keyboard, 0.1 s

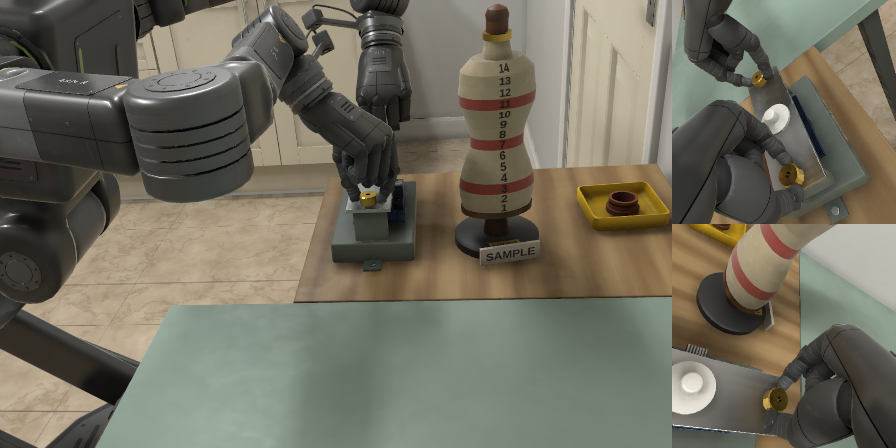R -1 420 841, 0 100 1, 90 0 -43, 11, tips 15 29 125, 15 65 125, 6 45 63, -10 42 56, -22 41 51. L 16 420 998, 0 100 -1, 10 1 99, 10, tips 15 -30 124, 15 -65 126, 6 -45 63, -10 -41 57, -22 -41 51. Base. Camera 518, -5 48 88, 99 10 0

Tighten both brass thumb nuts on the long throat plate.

R> q4 index 0 1 0 L> q4 z2 thumb -1 2 0 index 0 -2 0
